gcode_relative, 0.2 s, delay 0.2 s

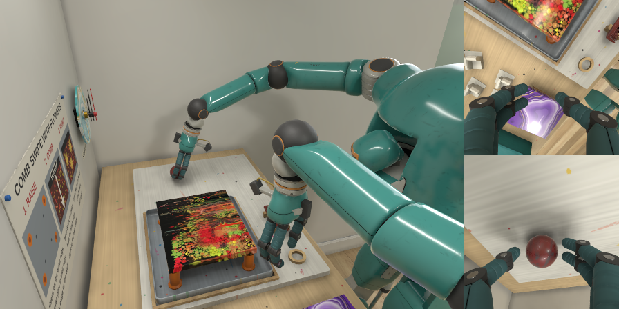R 645 -352 50, 34 -1 -94, 1 100 -1, 62, tips 0 -41 145, 12 38 146, -12 38 146. L 407 176 161, 0 -1 -100, -76 -65 1, 40, tips 0 29 145, 12 -28 147, -12 -28 147. Base. Camera 558 630 613, -9 -88 -46, -99 10 1

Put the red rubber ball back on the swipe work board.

T1 G91 G1 X0.0 Y0.0 Z17.9 A0.0 B0.0 C0.0 S61.8
T2 G91 G1 X0.0 Y0.0 Z0.0 A0.0 B0.0 C0.0 S39.7
